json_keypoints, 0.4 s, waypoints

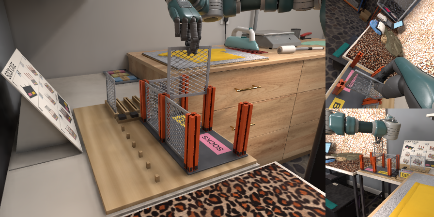R 579 -170 293, 0 6 -100, 21 98 6, 0, tips 15 40 124, 24 52 126, 7 53 124, -10 43 56, -22 42 51. Base. Camera 1011 380 401, -48 -79 -39, -85 52 -1
{"arm": {"points": [579.1, -178.0, 412.5, 576.7, -180.1, 292.1, 580.8, -160.6, 293.3], "thumb": [14.9, 40.1, 124.1], "index": [23.8, 51.5, 125.9], "middle": [6.7, 53.2, 124.3], "ring": [-10.1, 43.3, 55.8], "little": [-21.9, 41.9, 50.8]}, "base": [0.0, 0.0, 0.000]}

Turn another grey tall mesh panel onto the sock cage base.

{"arm": {"points": [588.4, -175.9, 348.9, 582.2, -179.2, 228.7, 586.2, -159.6, 229.7], "thumb": [23.0, 84.1, 96.0], "index": [16.8, 27.4, 112.6], "middle": [4.1, 33.3, 111.5], "ring": [-10.4, 42.7, 56.0], "little": [-21.5, 41.9, 50.7]}}
